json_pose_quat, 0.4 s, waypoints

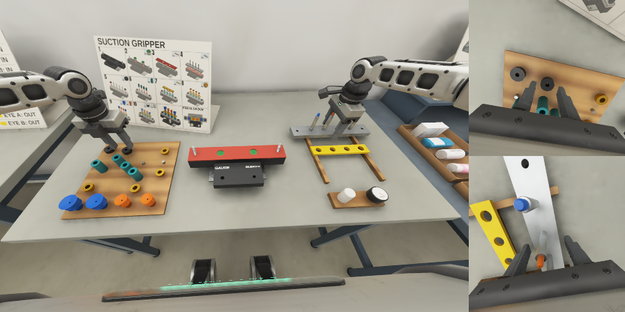R 537 -388 28, 0 0 -100, 100 0 0, 67. L 481 350 42, 1 0 -100, 0 -100 0, 41. Base. Head -3 52. Camera 115 -4 426, 61 -3 -79, -5 -100 0
{"right": {"position": [0.537, -0.388, 0.028], "rotation": [0.001, -0.708, -0.706, 0.001], "gripper": 0.067}, "left": {"position": [0.481, 0.350, 0.042], "rotation": [0.000, 1.000, -0.002, 0.003], "gripper": 0.041}, "base": [0.000, 0.000, 0.000], "head": [-0.053, 0.909]}

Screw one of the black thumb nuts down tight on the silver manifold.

{"right": {"position": [0.537, -0.388, 0.026], "rotation": [0.004, -0.710, -0.704, -0.001], "gripper": 0.040}, "left": {"position": [0.482, 0.350, 0.041], "rotation": [0.000, 1.000, 0.001, 0.002]}, "base": [0.000, 0.000, -0.001], "head": [-0.053, 0.908]}
